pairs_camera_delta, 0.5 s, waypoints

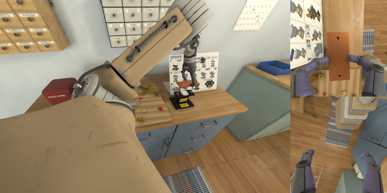R 328 285 80, 0 74 67, -42 -61 67, 126, tips 0 -74 146, 0 74 147. L 269 -85 607, 24 71 67, 22 63 -74, 47, tips 0 32 134, 0 -31 132. Base. Head 65 42. Camera 520, 0 -74 -67

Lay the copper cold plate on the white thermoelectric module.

R: position x=+0 y=+0 z=+0 index index_x=+0 index_y=+0 index_z=+0 | L: position x=-2 y=+4 z=+5 rotation rx=-0.6 ry=+0.0 rz=-0.1 grip=-15 thumb thumb_x=+0 thumb_y=-18 thumb_z=-10 index index_x=+0 index_y=+25 index_z=-11 | base forward=+0 left=+0 turn_left=+0.0
